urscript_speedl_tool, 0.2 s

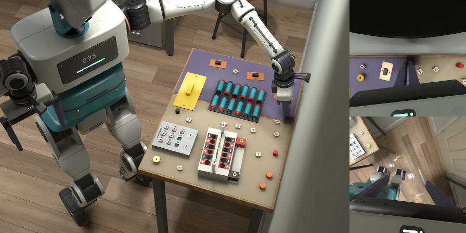R -409 1091 761, 0 100 0, -80 0 -59, 128. L 395 1360 1037, 21 98 -5, -19 0 -98, 8. Base. Camera 1384, -1 80 60, 100 2 0

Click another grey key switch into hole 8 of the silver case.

speedl(in_tool([0.000, 0.000, 0.000, 0.00, 0.00, 0.00]), a=5) # right
rq_move(0) # right
speedl(in_tool([0.000, 0.000, 0.000, -0.01, 0.00, 0.02]), a=5) # left
rq_move(255) # left
set_base([0.000, 0.000, 0.00])
